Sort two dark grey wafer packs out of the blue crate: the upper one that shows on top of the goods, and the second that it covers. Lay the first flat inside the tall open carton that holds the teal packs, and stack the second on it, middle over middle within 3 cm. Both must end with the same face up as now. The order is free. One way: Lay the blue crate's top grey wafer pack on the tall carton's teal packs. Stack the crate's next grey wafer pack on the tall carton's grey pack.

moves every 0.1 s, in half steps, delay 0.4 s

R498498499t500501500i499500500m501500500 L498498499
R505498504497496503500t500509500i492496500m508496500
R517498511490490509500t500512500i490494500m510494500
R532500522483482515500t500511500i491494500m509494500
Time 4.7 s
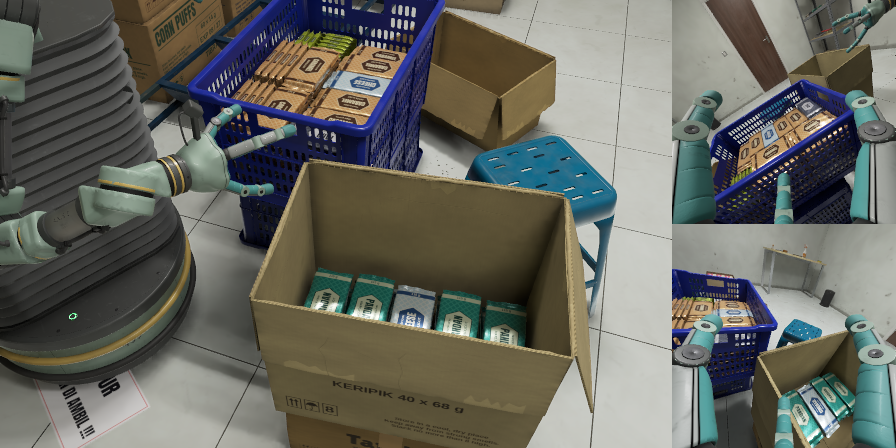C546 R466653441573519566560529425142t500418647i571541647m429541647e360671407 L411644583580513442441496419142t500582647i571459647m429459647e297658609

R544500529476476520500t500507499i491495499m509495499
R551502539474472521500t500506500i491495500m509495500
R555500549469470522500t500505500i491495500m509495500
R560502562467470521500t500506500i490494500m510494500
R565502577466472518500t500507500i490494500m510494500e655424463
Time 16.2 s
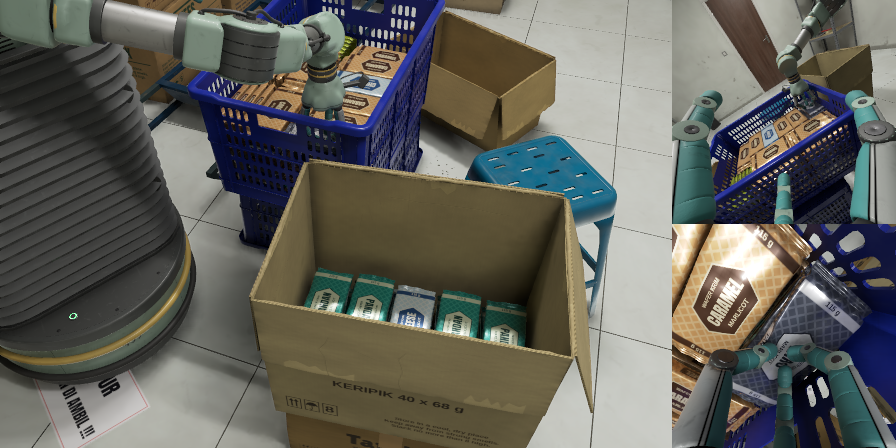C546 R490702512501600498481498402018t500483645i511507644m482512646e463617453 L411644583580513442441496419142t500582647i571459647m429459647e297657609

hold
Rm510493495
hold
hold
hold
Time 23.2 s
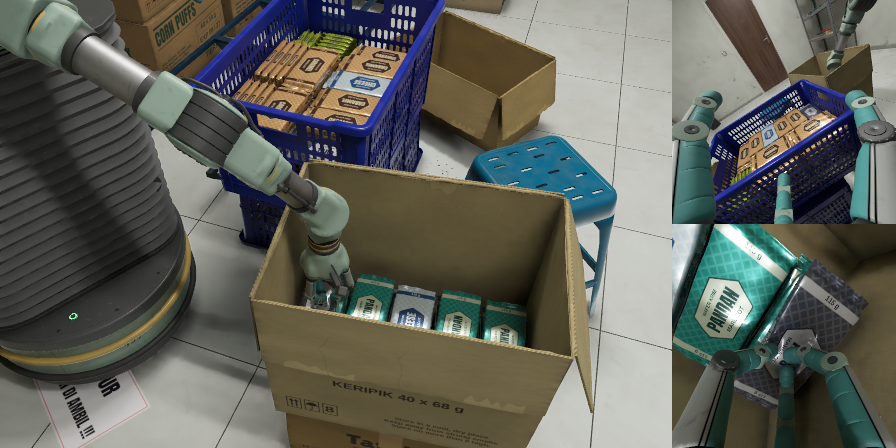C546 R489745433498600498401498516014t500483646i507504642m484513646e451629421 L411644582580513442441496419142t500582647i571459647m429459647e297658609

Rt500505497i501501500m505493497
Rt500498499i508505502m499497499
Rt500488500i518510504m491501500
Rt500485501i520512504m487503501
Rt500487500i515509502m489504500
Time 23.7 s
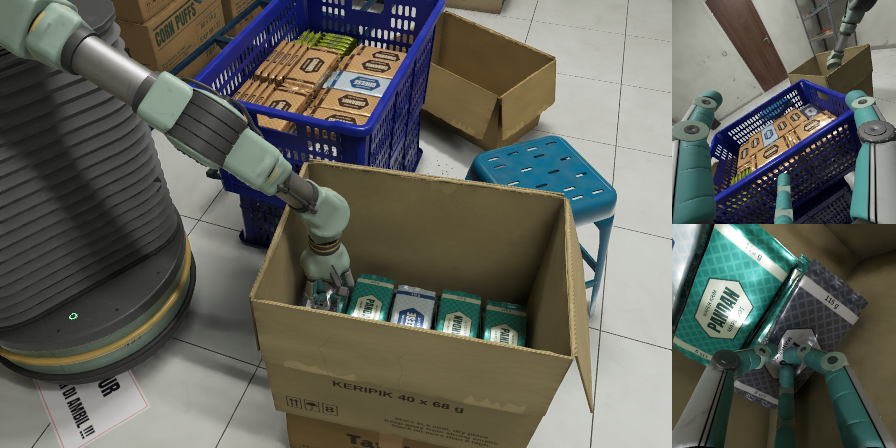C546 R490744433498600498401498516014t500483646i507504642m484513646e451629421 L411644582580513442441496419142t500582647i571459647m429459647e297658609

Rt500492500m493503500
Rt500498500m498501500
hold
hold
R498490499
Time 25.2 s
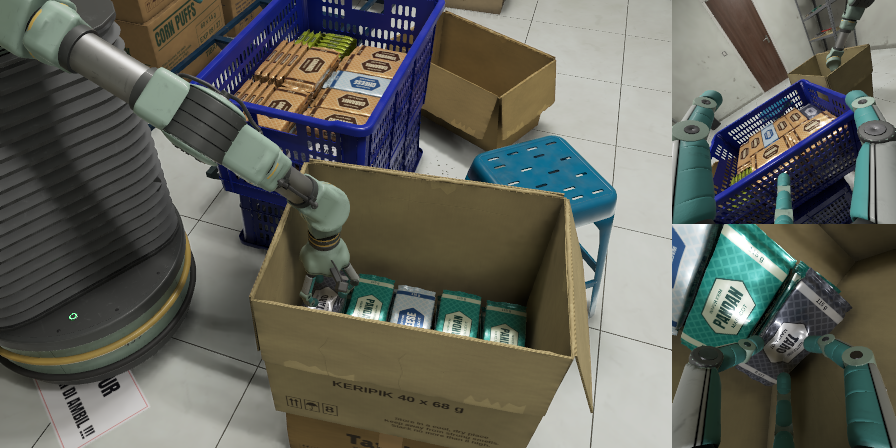C546 R490741433498600498401498516052t500466647i529517646m470517646e451626419 L411644582580513442441496419142t500582647i571459647m429459647e297658609

R500482500
R500464500499500497500
R502430501
R504398502500500496500t500504500i497498500m503498500
R506372500500500494500t500505500i496498500m504498500
R509358499499500491500t500501500i499499500m501499500
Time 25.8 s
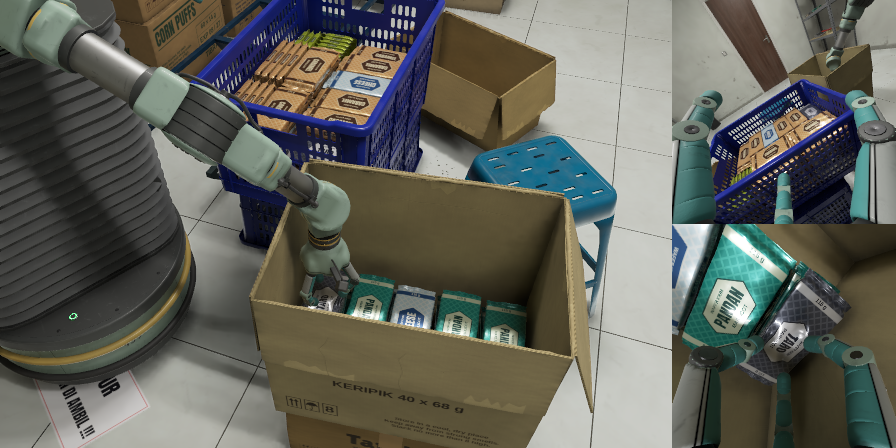C546 R490740433498600498401498516052t500466647i529517646m470517646e451625418 L411644582580513442441496419142t500582647i571459647m429459647e297658609

R513352501499500487500t500504499i494497499m506497499
R519350501497500481500t500501500i499499500m502499500
R524350504496500479500t500504499i497498499m503498499
R528350505496500474500t500500501i501501501m499501501
R527352507496500474500
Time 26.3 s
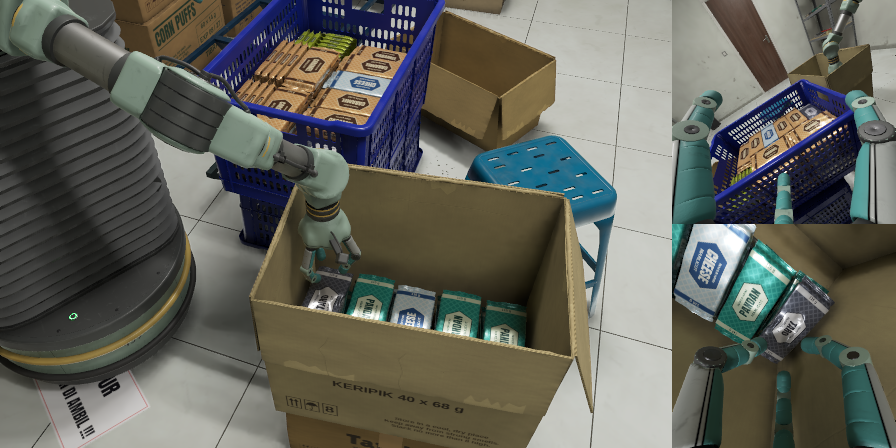C546 R491719433502600498401502516045t500469647i527515646m473515646e449612408 L411644582580513442441496419142t500582647i571459647m429459647e297658609

R525354513494498474500
R517368531490488476500t500499500
R508386553486476481500
R497418575481466488500
R487448588479460493500
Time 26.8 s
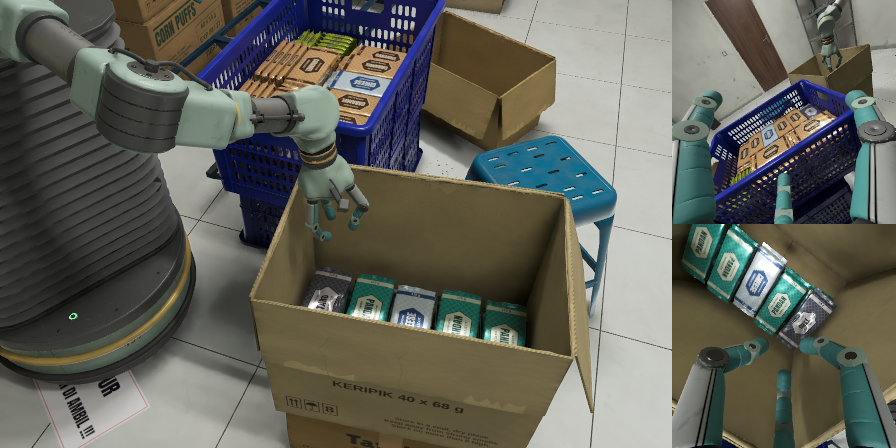C546 R497690434518598495403518516042t500471647i525515647m475515647e440601395 L411644582580513442441496419142t500582647i571459647m429459647e297658609

R478474593479456498500e549498553
R476486594478456500500e553496559
R474490593478456501500
R474492593478456501500
R472492592477456503500
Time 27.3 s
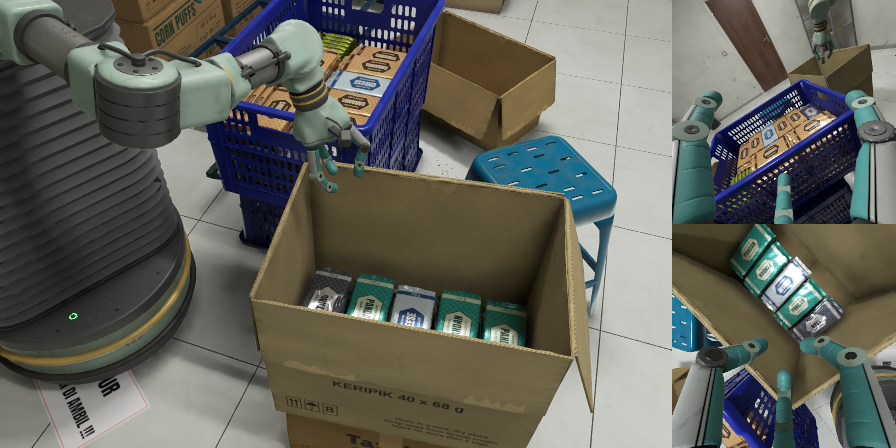C546 R498672446529595490404529495043t500471647i525515647m475515647e440599395 L411644583580513442441496419142t500582647i571459647m429459647e297658609

R471492594477456503500
R471492594477456503500
R473490595478456501500
R474490593478456501500e545486593
R472492592478456501500e540484595
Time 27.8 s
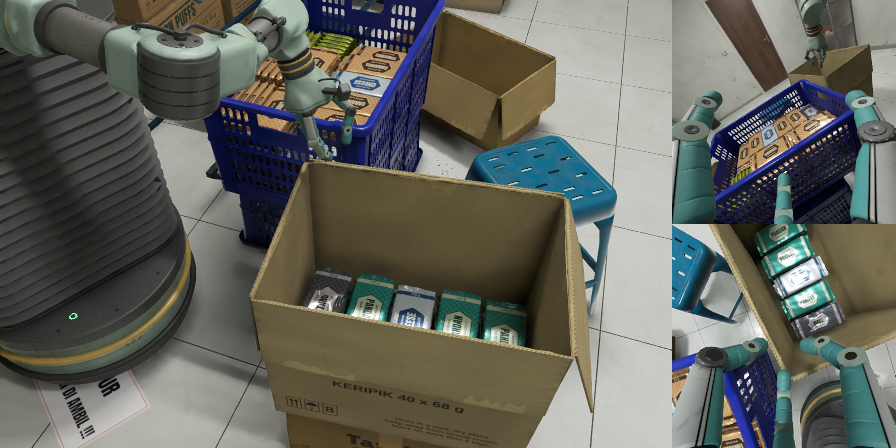C546 R493670464532594485411524462043t500471647i525515647m475515647e450598407 L411644582580513442441496419142t500582647i571459647m429459647e297657609

R472492592478456501500e535482602
R472492592478456501500e532484605
R474492593480456502500e527482607
R474492593480456502500e521482609
R472492592480456502500e516484611
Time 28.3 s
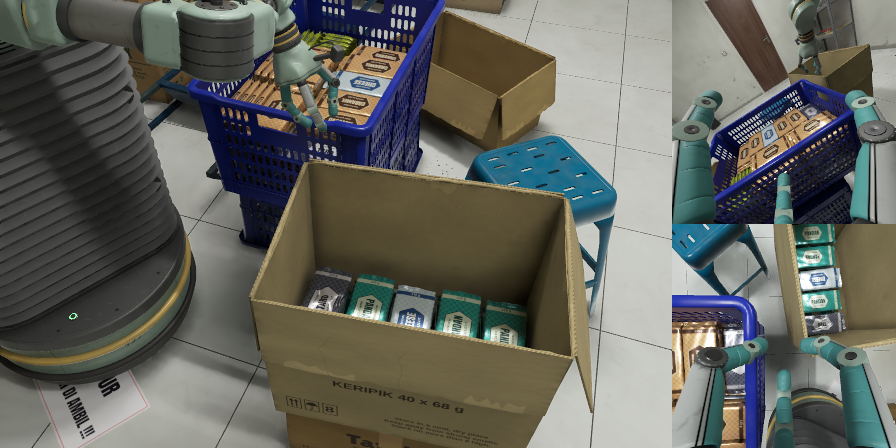C546 R488669483536591481426515434043t500471647i525515647m475515647e459597425 L411644583580513442441496419142t500582647i571459647m429459647e297657609

R472492592478456501500
R473494590478456501500
R475502589478458501500
R480530578477464503500
R486562564477472503500
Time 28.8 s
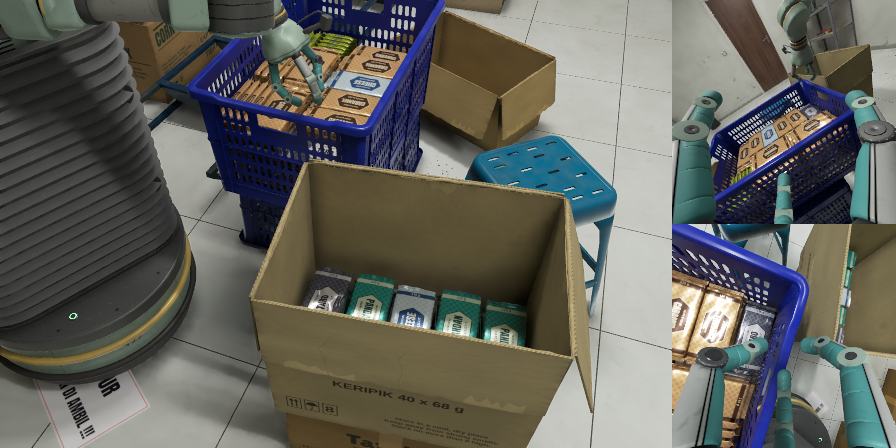C546 R484668501541589479450503414043t500471647i525515647m475515647e464593445 L411644583580513442441496419142t500582647i571459647m429459647e297657609

R493594538480484502500
R499608517485494500500
R503594503491500501500
R503572497494502500500
R502540496
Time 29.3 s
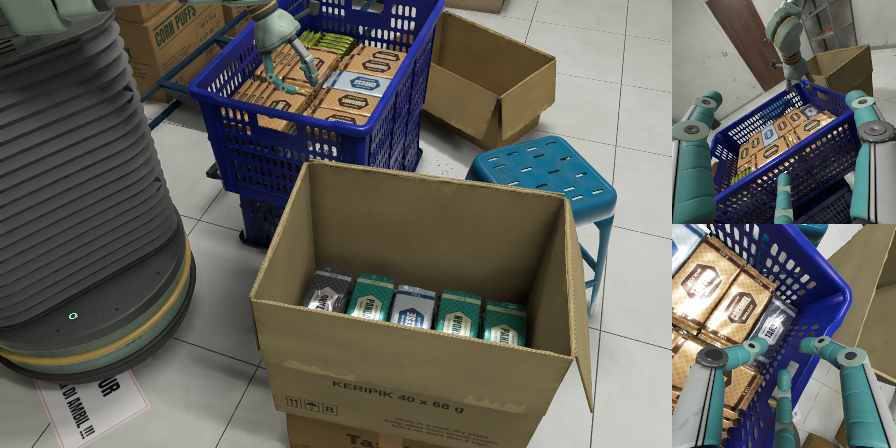C546 R480673517545586475473487405043t500471647i525515647m475515647e465593466 L411644583580513442441496419142t500582647i571459647m429459647e297657609

hold
hold
hold
hold
R505508493505500509500
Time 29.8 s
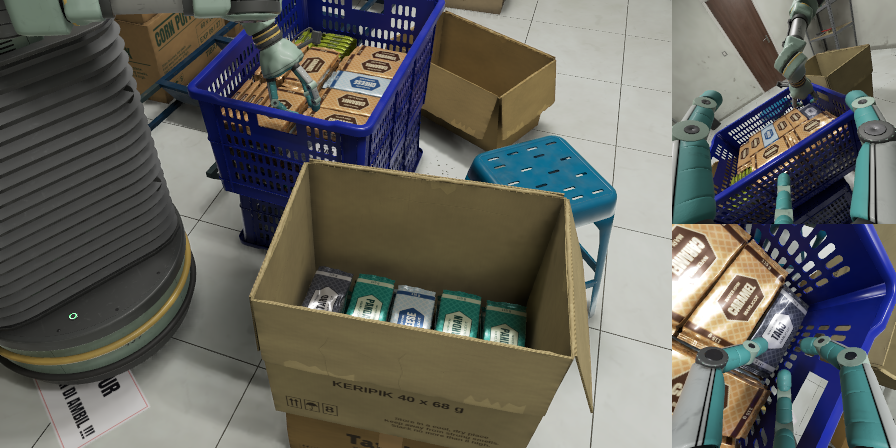C546 R480689518545584470474480406043t500471647i525515647m475515647e463604475 L411644583580513442441496419142t500582647i571459647m429459647e297657609

R512520488510500517500
R521534481514500528500
R525544476518500534500
R531550474520500539500
R531552472524500541500
R531552472524500541500
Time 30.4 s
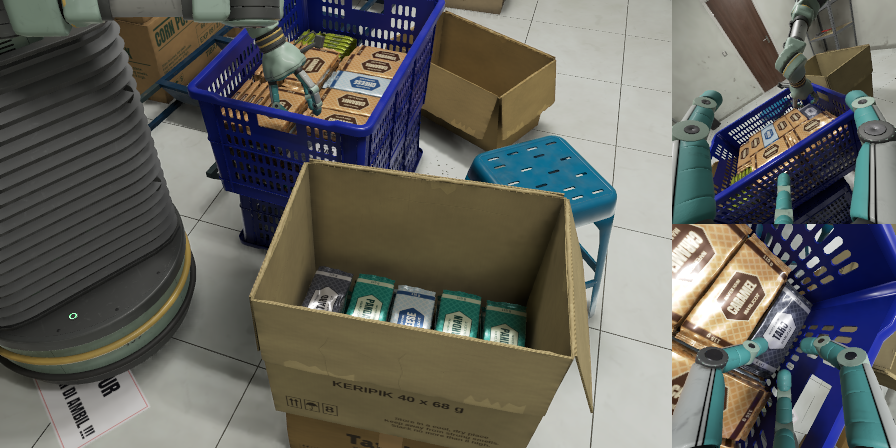C546 R481692517541587472475482405043t500471647i525515647m475515647e463605473 L411644583580513442441496419142t500582647i571459647m429459647e297657609

R531552474524500541500
R527554477522500535500
R523554482518500529500
R514550487512500518500
R506542492
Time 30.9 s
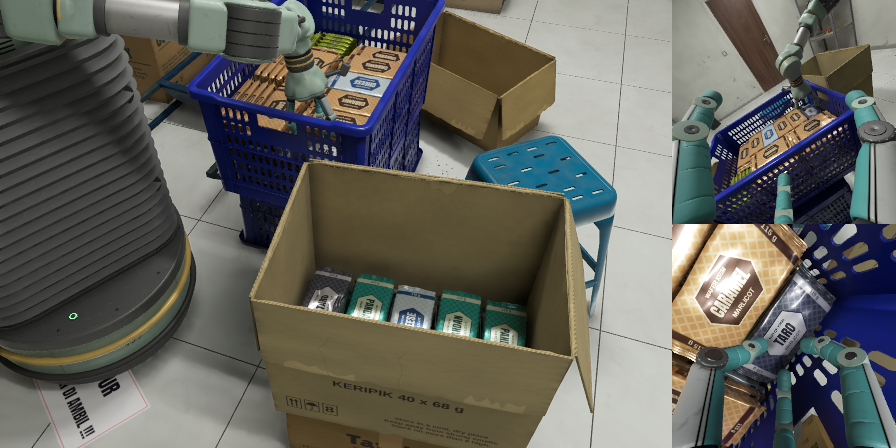C546 R486702513516598485478489403043t500471647i525515647m475515647e464613460 L411644583580513442441496419142t500582647i571459647m429459647e297657609

R499534497
R497528497
R497524497
hold
Ri501500500m500499500
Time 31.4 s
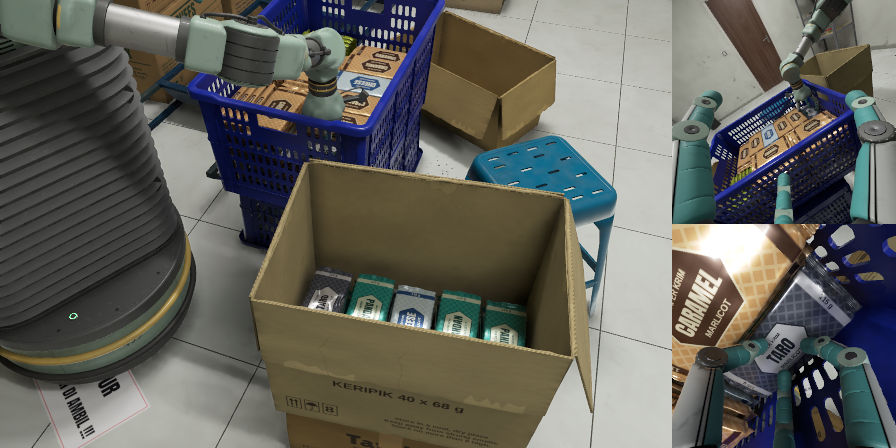C546 R490712510500600495480495402042t500471647i525515647m475515647e462620457 L411644583580513442441496419142t500582647i571459647m429459647e297657609

hold
hold
hold
Rt500502501i499499501m502499501
Rt500504501i497498501m503498501
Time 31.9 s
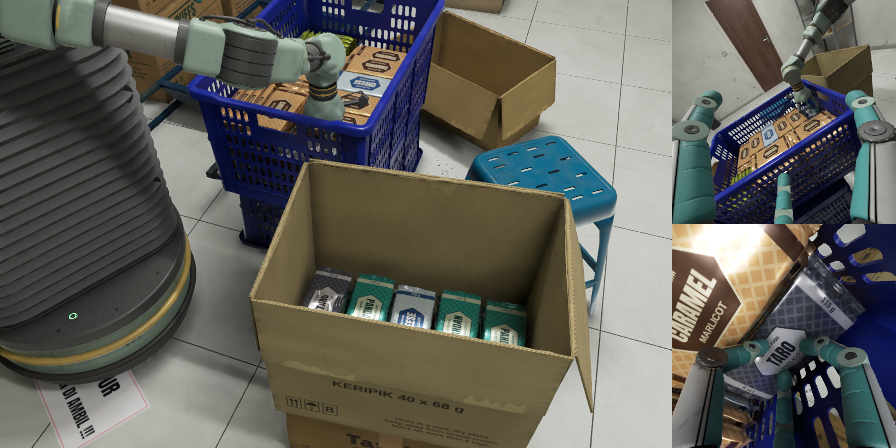C546 R490714510500600496480496402040t500472646i524514646m475515646e461622458 L411644583580512441441496419142t500582647i571459647m429459647e297657609

Rt500504500
Rt500505500i496497500m504497500
Rt500501500i495496500m504497500
Rm505497500
Ri499499499
Rm506497500
Rm506497499
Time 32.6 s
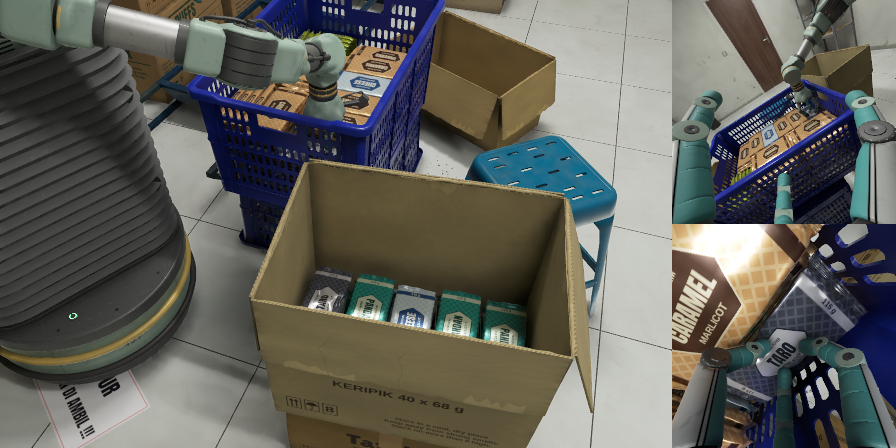C546 R490715511500600496480496402035t500475647i523514647m478513647e461622458 L411644583580512442441496419142t500582647i571459647m429459647e297657609

Rt500504498i495497498m505497497
Rt500508497i489494496m510494495
Rt500512496i484491494m515491492
Rt500512496i484491494
hold
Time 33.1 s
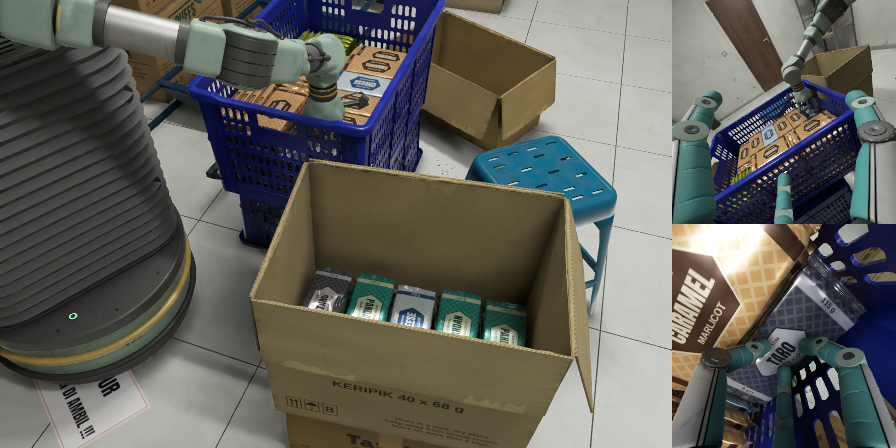C546 R490715510500600496480496402034t500474647i523514647m481511648e461622458 L411644583580512442441496419142t500582647i571459647m429459647e297657609

Rm512492494
hold
Rt500510496
hold
hold
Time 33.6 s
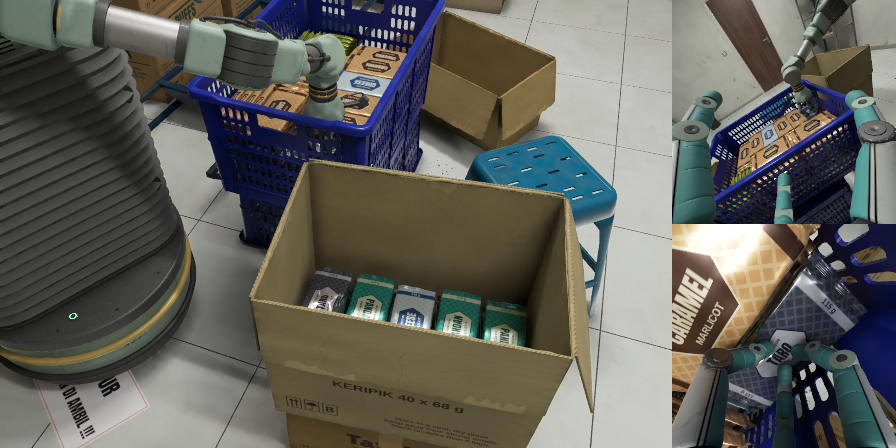C546 R490715510500600496480496402021t500478646i514509644m486509645e461622458 L411644583580513442441496419142t500582647i571459647m429459647e297657609

R497496497
R497488497t500508497
R497480497i495496497m509494495
R498474499t500506498m508494496
R497458501
R499442502i495497498
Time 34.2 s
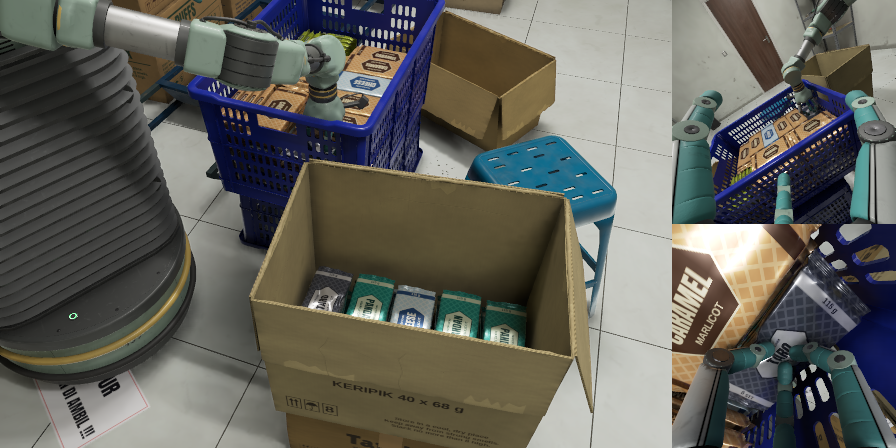C546 R490715510500600496480496402018t500479645i512508644m488509645e461623458 L411644583580513442441496419142t500582647i571459647m429459647e297657609

R500434504
R502440505
R500460504i494497497
R500476500
Rt500506498
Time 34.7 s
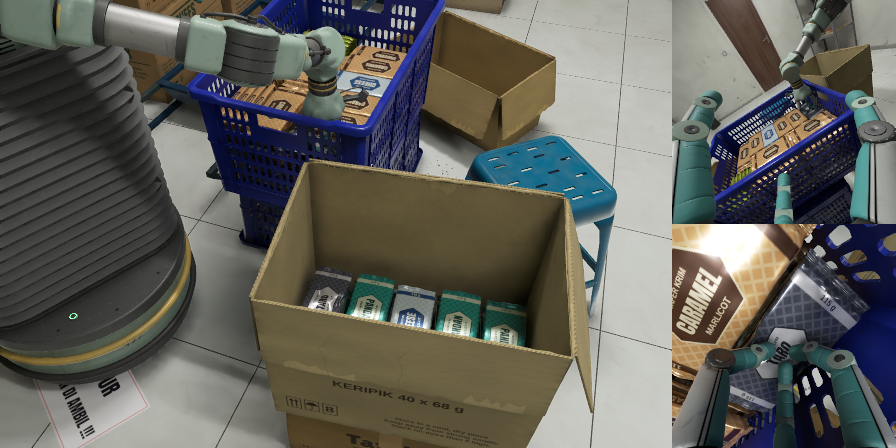C546 R490710510500600495480495402017t500480645i513508644m488509645e462619456 L411644583580513442441496419142t500582647i571459647m429459647e297657609

R498494499t500506498
hold
Ri493496497m505495497
Rt500506498
hold
